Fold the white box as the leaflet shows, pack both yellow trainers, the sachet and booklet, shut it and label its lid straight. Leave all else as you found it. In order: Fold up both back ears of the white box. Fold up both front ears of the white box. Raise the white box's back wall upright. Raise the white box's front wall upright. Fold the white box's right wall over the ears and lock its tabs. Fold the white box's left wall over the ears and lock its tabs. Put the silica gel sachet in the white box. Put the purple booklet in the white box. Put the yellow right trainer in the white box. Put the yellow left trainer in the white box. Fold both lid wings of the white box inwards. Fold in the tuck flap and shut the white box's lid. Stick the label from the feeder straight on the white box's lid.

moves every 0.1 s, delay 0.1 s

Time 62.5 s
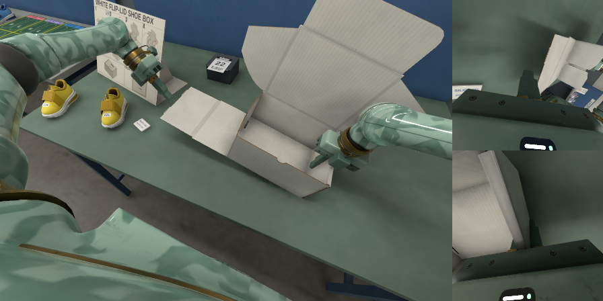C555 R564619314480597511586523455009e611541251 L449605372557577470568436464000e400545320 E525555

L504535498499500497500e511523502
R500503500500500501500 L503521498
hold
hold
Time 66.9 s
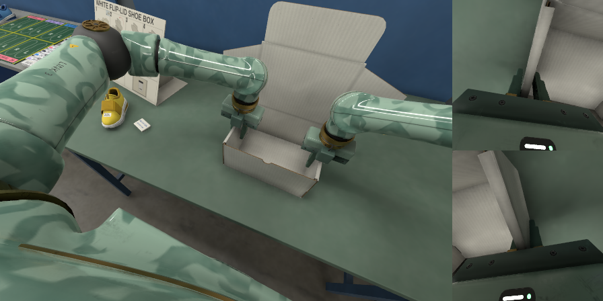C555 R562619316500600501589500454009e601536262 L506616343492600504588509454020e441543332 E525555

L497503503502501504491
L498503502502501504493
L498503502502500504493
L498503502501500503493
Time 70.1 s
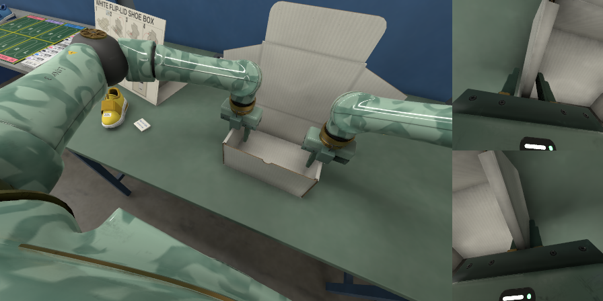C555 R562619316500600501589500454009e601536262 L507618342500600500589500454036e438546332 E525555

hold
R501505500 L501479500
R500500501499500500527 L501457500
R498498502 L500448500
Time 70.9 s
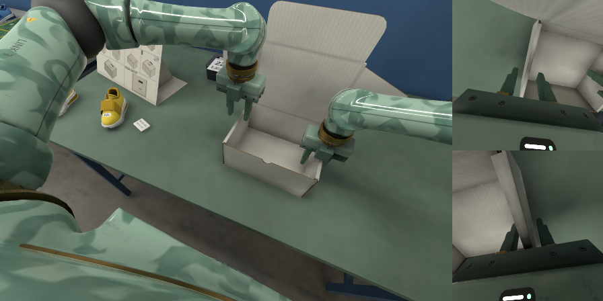C555 R560618316500600500589500454036e600536262 L504593343500600500588500453043e434532332 E525555

R499457500 L455506511498504502505
R499449499 L451512511498504502500
R502451498 L451512511498504502505
R513461494500501499500 L451512511497505502500
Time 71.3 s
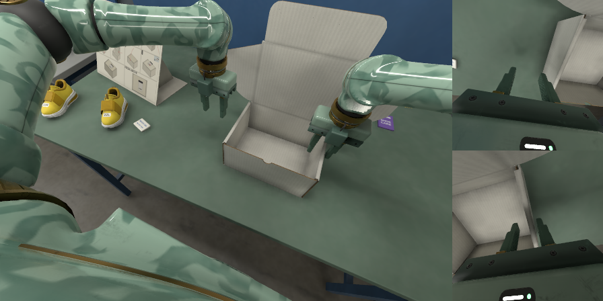C555 R560600316500600500589500454036e601526260 L485596348498600497585500448053e420533329 E525555

R525474490501503499504 L451513511497505502504
R537487485501504499500 L451512512498504502500
R545496481501504499503 L452512512498504502505
R547500480501505499500 L452512512498504502500
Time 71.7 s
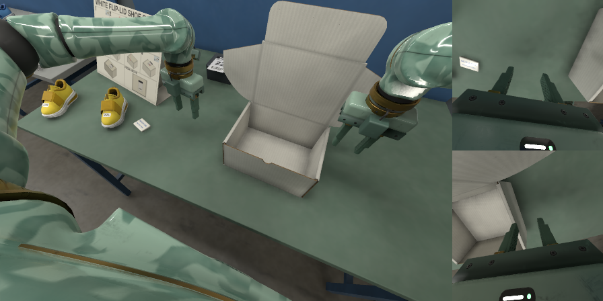C555 R573590311501600502587500450043e607519252 L463601353495600493581500442062e404537323 E525555

R548500481501505499503 L452512511498504502505
R549500480501505498500 L451511511498504502500
R549499480501505498503 L451512512498504502505
R548499480501505499500e515501467 L452512512499504502500
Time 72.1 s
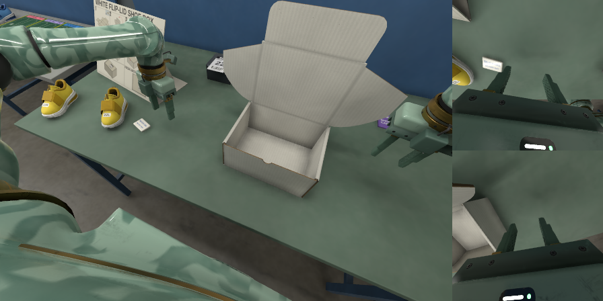C555 R591590303503600504583500444046e618520236 L445606358493599490578500437067e394540317 E525555

R548500481501505499503e512503469 L452512512499504502504
R548500481501505498500 L451511511498504502500
R548500480501505498503 L454511510498504502500
R548499480502505498500 L472507506499503502500
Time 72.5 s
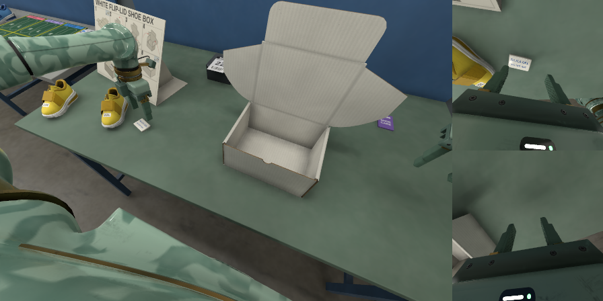C555 R612590295505600505579499438052e624522222 L423611363490599488574499433076e388542312 E525555

R549499481502505498500
R549500481501504498500 L500499500
R548500480501504498505
R548499480501505498500
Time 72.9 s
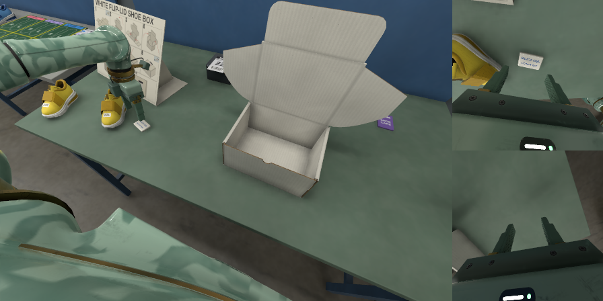C555 R636590285508599507574499432061e626526210 L416613365488598487572500431076e387542311 E525555

R548499481502505498503
R549499481502505499500
R548499481501505499503
R547499481501505498500e500501496
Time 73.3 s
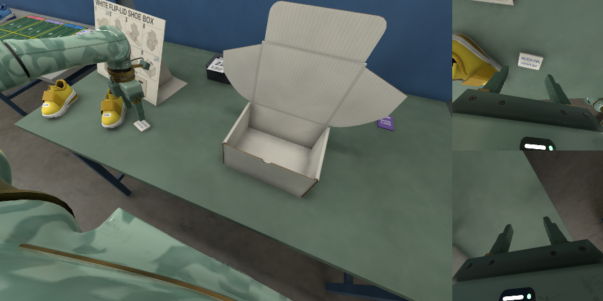C555 R658589276510599509568500427066e627529204 L416613365488598487572500431076e387542311 E525555

R547499481502505498503
R546497482502505498500
R542495484501505498500
R526496491501503498500
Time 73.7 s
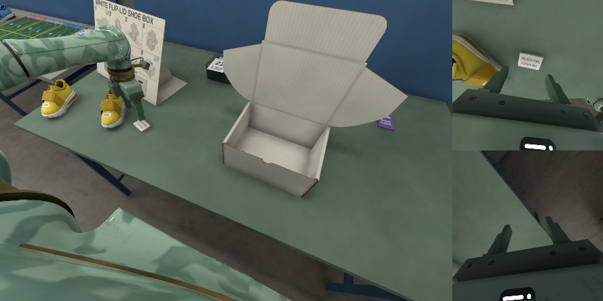C555 R675589268512599510563500423069e627530203 L416613365488598487572500431076e387542311 E525555

R508498497
hold
hold
hold
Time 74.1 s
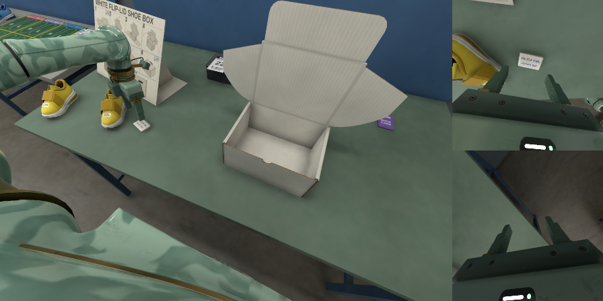C555 R682588265514598511561500421069e627531205 L416613365488598487572500431076e387542311 E525555

hold
hold
L499499499
R500499500
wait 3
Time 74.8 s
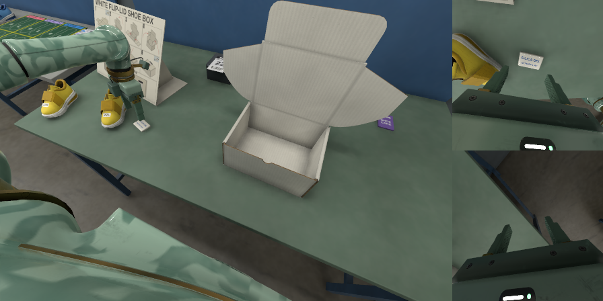C555 R682588265514598511561500421069e627531205 L416612365488598487572500431076e387542311 E525555

L503514497
L505528496
L504530497
L501525499
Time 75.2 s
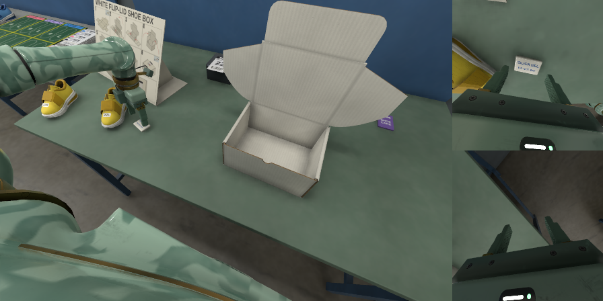C555 R682588266514598511561500421069e627531205 L417619364488598487572500431076e388544312 E525555

L500519499
L500514499
L500507500
L500504500
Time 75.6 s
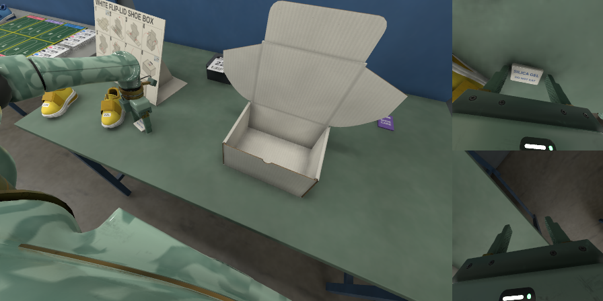C555 R682588266514598511561500421069e627531205 L417627364488598487572500431076e389547313 E525555

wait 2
L500502500
L500500500500500500497
L500499500
L500499500500500500497
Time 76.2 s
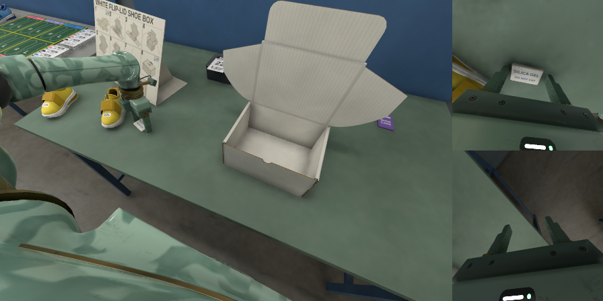C555 R682588266514598511561500421069e627531205 L417627364488598487572500431073e389547313 E525555

hold
L500499499500500500497
hold
L500500500500500500497
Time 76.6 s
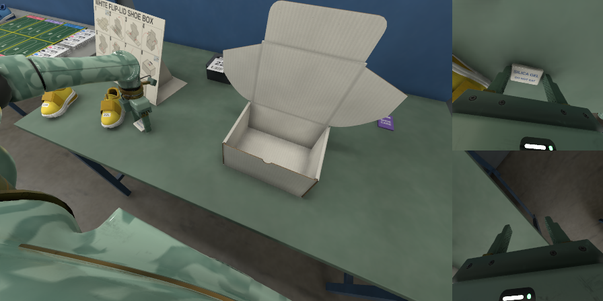C555 R682588266514598511561500421069e627531205 L418627364488598487572500431067e389547313 E525555

hold
L500500500500500500497
hold
L500499499500500500497
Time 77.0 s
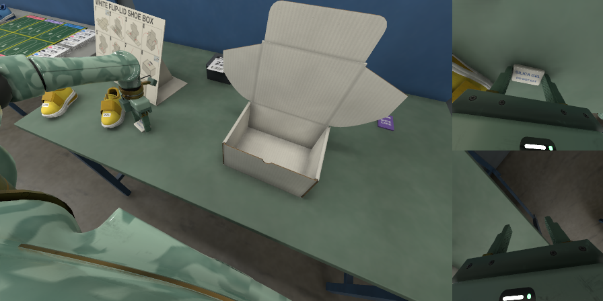C555 R682588266514598511561500421069e627531205 L418627364488598487572500431061e390547313 E525555

hold
L499497500501500500497
L499482500
L500466499500500500497
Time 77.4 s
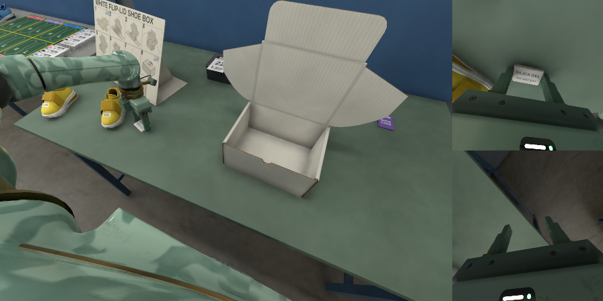C555 R682588265514598511561500421069e627531205 L418627364488598487572500431058e389547312 E525555

L500459499
L500461499500500500497e496486498
L499476499
L500492500499500500497
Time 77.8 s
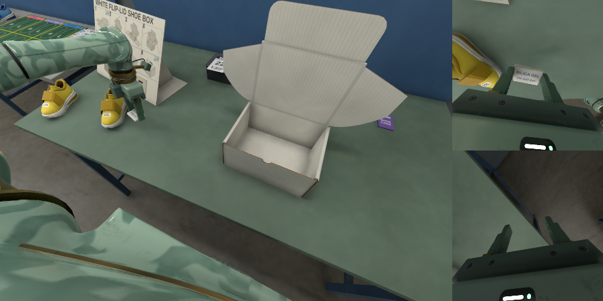C555 R682588266514598511561500421069e627531205 L418611364488599488572500431056e386542310 E525555

hold
L500500500
L503498498500499500497
L519493491500498500500
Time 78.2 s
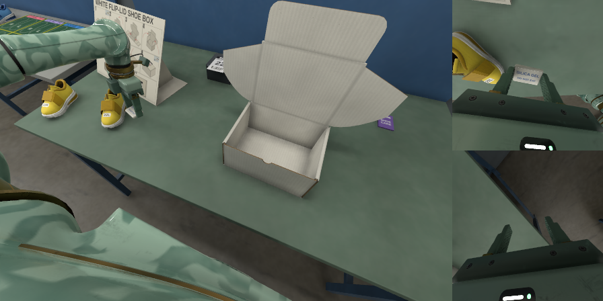C555 R682588266514598511561500421069e627531205 L418609364488598487572500431055e386541310 E525555

L537488484500497500500
L544485482500497500500
L545485481500497500500
L545486481500496500500
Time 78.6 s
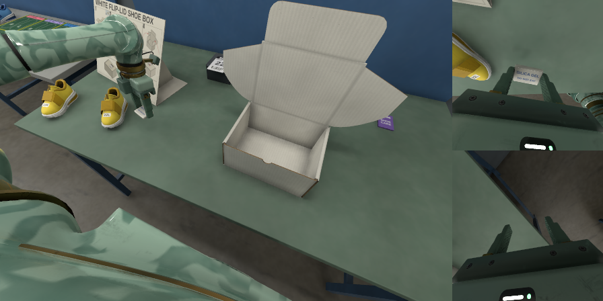C555 R682588266514598511561500421069e627531205 L431605358488598487575500434054e389540313 E525555

L545485481500496500500
L546485480499496499500
L545485480499497499500
L545485481500497500500
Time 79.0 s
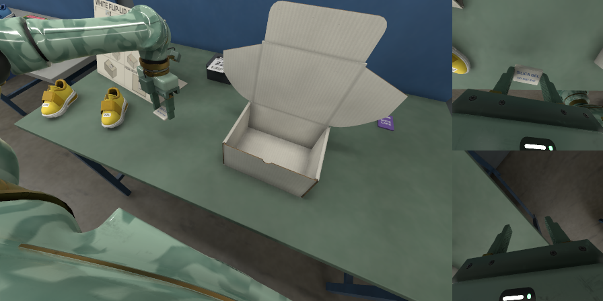C555 R682588266514598511561500421069e627531205 L451598350489598487579500438054e396537318 E525555

L545485481500496500500e527487515
L545486481499496499500e529485514
L545487481499497499500e531487513
L546489481500497499500
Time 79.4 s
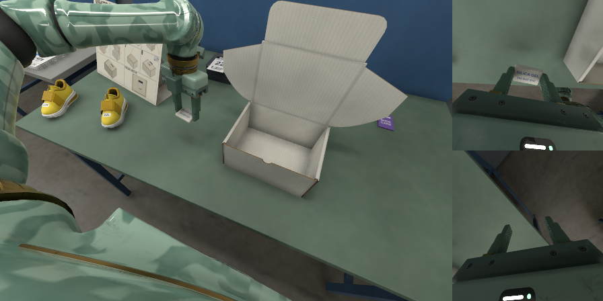C555 R682588266514598511561500421069e627531205 L468593342489598486581501442054e408532325 E525555

L546492480500496500500
L546496480500496500500
L546500481500497499500
L547502481500497499500
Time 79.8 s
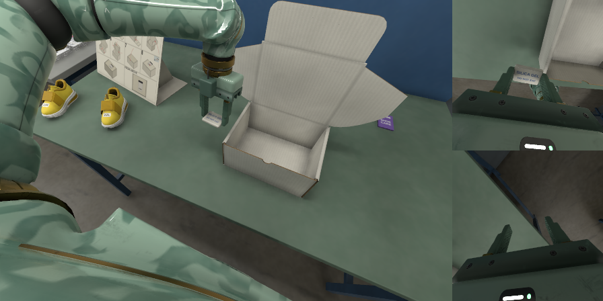C555 R682588266514598511561500421069e627531205 L491589333490598486585501447054e425527330 E525555

L547502480500496499500
L547503480500496499500
L546504481500497499500
L542508483500497499500
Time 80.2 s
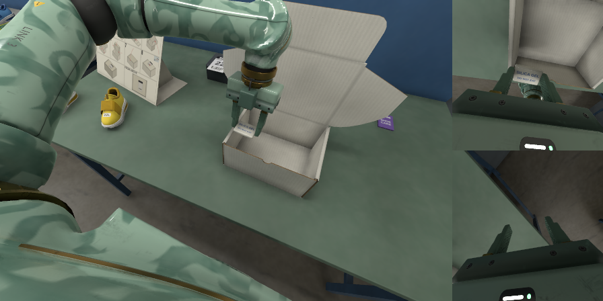C555 R682588266514598511561500421069e627531205 L511590324491598485588501452054e445526331 E525555

L535514486500497499500
L521526491
L508537497
L502542500e503532501
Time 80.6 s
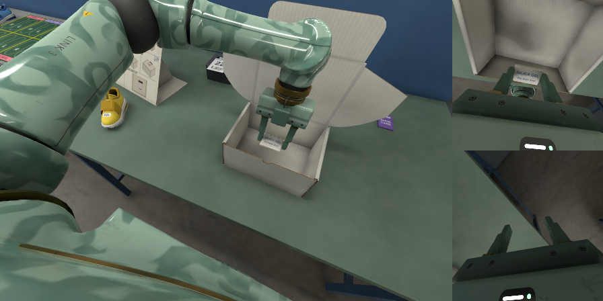C555 R682588266514598511561500421069e627531205 L526597318491598485589501455054e459530329 E525555

L500543501
L499544500
L500542500
L499533500
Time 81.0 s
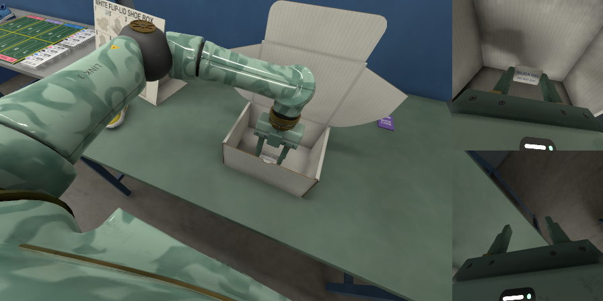C555 R682588266514598511561500421069e627530205 L527616318492598484589500455054e461543329 E525555

L499521500
L500509500
L500502499500500500520
hold
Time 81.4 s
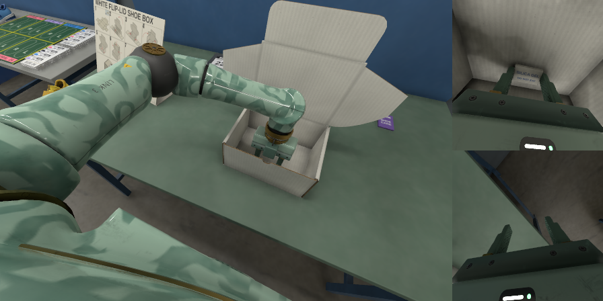C555 R682588265514598511561500421069e627530205 L527626318492598485589500455054e462550328 E525555

hold
hold
hold
hold
L500478500
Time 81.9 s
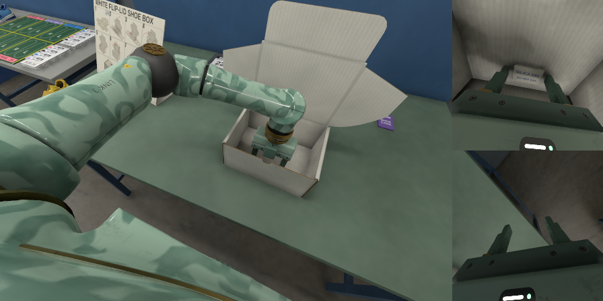C555 R682588265514598511561500421069e627531205 L527626318492598484589500455074e462550328 E525555

L500457500
L499449499
L499451499
L499451500
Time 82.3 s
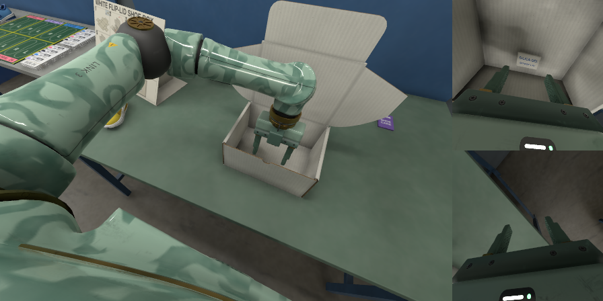C555 R682588266514598511561500421069e627531205 L527609318492599485589500455074e461541329 E525555

L497452500
L486461504500499500500
L474473510501497500500
L463483515502496499500
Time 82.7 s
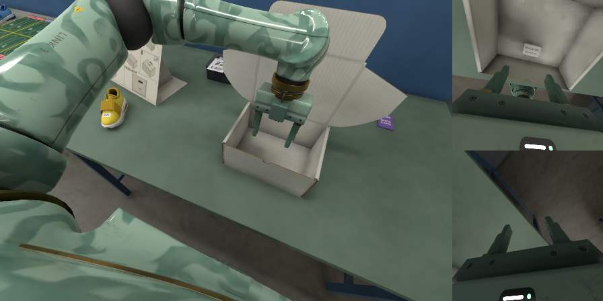C555 R682588266514598511561500421069e627531205 L523591319493599485590500456074e456528330 E525555

L456488517503496499497
L454490517503495500500
L454491517502495500500
L455491517502495500500
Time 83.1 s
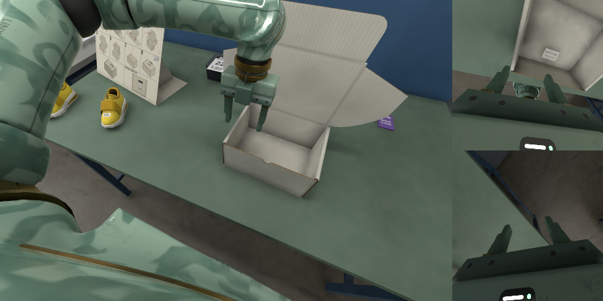C555 R682588265514598511561500421069e627531205 L507586326495599489592500462071e438523331 E525555

L454491518503495500500
L454491518503496500500
L457492516503496500500
L474495510502497500500
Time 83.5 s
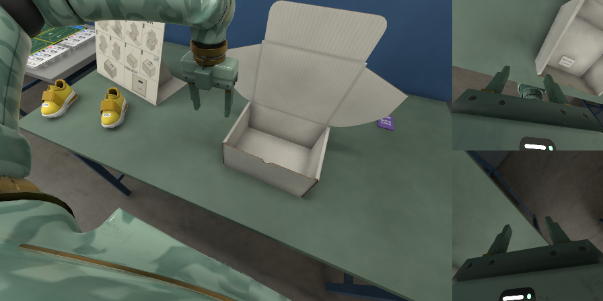C555 R682588266514598511561500421069e627531205 L485581335497600493595500469071e417522327 E525555

L491498503
hold
L500500500
hold
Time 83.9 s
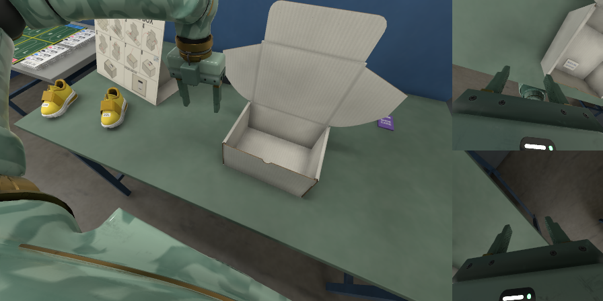C555 R682588266514598511561500421069e627531205 L481580336497600494596501471071e411522325 E525555

B502499507
B507497519
B512495532
B515494542
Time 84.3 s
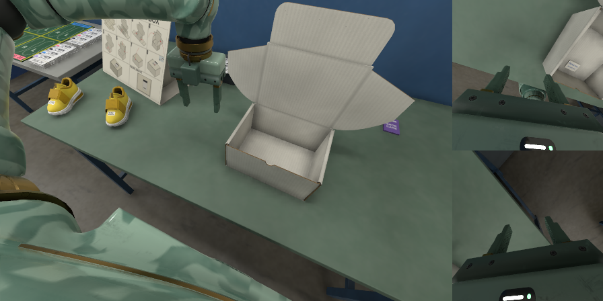C555 R682588266514598511561500421069e627531203 L481580336497600494596501471071e412522326 E525555

B518493552
B521492559
B523491564
B523491564
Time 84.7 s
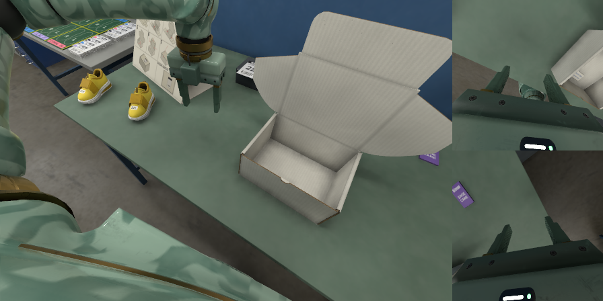C555 R682588266514598511561500421069e626531201 L481580336497600494596501471071e413522326 E525555

B523491563
B520492556
B518493549
B514494540
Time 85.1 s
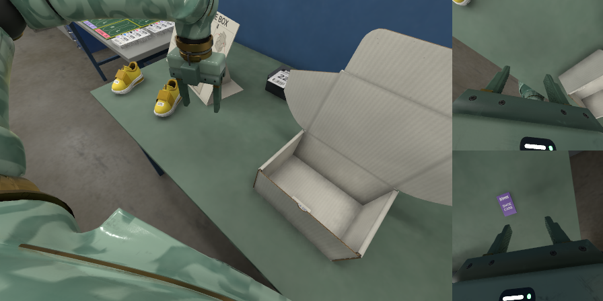C555 R682588265514598511561500421069e627530205 L481580336497600494596501471071e411522324 E525555

B510496528
B506498516
hold
hold
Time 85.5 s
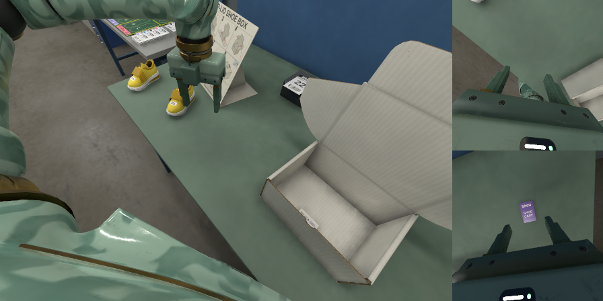C555 R682588265514598510561500421069e627530204 L481580336497600494596501471071e411522325 E525555

hold
hold
hold
hold
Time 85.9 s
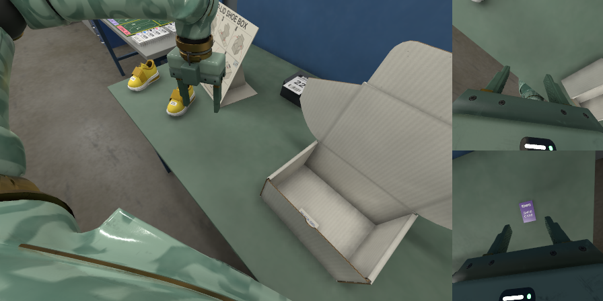C555 R682588265514598511561500421069e627531205 L481580336497600494596501471071e411522325 E525555

hold
R499518500499500501500
R499537501498500503500
R499545502498500503500
R499544502498500503500
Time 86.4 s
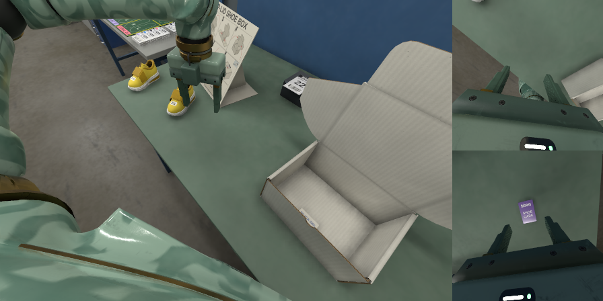C555 R682596266512599509561500421069e628533207 L481580336497600494596501471071e411522325 E525555

R498543501498500503500
R498542501498500503500
R499539501
R500535500
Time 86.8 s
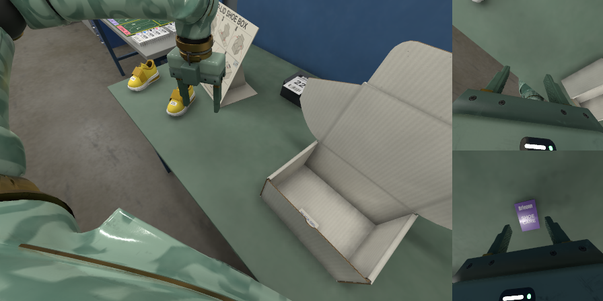C555 R681615266507600506561500421069e626542216 L481580336497600494596501471071e411522325 E525555

R500526499
R500518500
R500509500
hold
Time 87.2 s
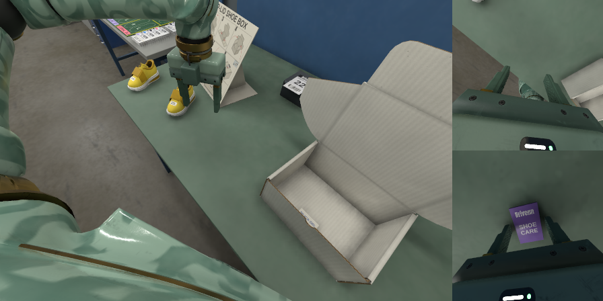C555 R681627267507600506561500421069e625549220 L481580336497600494596501471071e411522325 E525555

hold
hold
R499502500
R500500500500500500497
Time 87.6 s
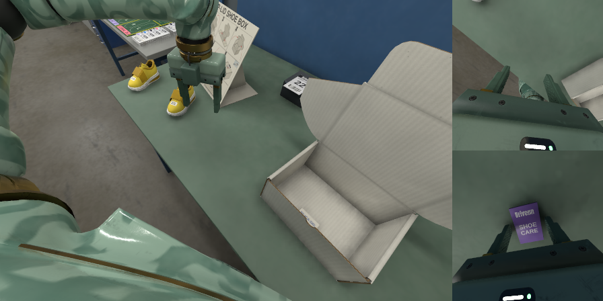C555 R682627267507600505561500421069e625549221 L481580336497600494596501471071e412522325 E525555

R499499500
R500499499500500500497
hold
R500499500500500500497
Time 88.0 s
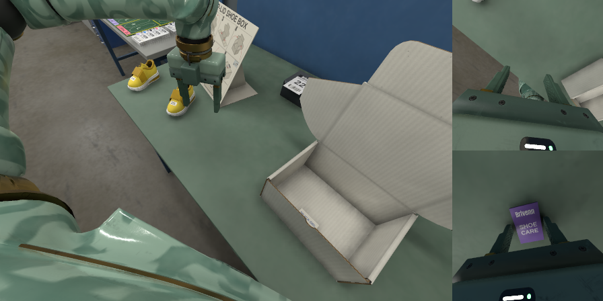C555 R681627266507600505561500421064e625549220 L481580336497600494596501471071e411522325 E525555

hold
R499499500500500500497
hold
R500499499500500500497
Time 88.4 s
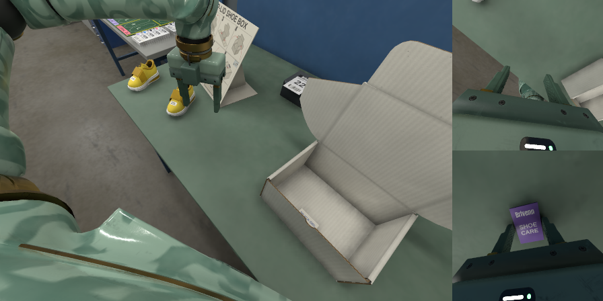C555 R681627267507600505561500421058e625549220 L481580336497600494596501471071e411522325 E525555

hold
R500499500500500500497
hold
R499500500500500500497
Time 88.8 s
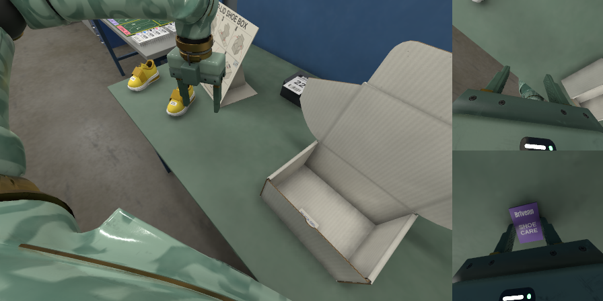C555 R681626266507600505561500421052e625549220 L481580336497600494596501471071e411522325 E525555

hold
R500496499e501495500
R500479499e503484493
R500461500
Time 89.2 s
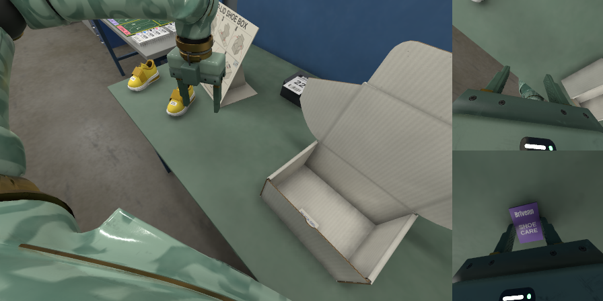C555 R681626267507600505561500421052e625548220 L481580336497600494596501471071e411522325 E525555

R500452499
R500452499
R500453499
R500456499500500500500
